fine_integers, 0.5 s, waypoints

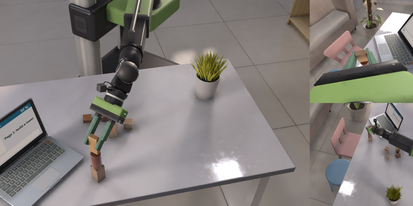R 366 -800 695, 0 -79 -62, -100 0 0, 34. Camera 931 -1381 1622, -37 63 -68, 85 53 3
36552,-79979,69484,16866,-16760,8147,3426

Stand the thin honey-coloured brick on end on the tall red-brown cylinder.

36576,-80041,68445,17273,-17027,7797,49
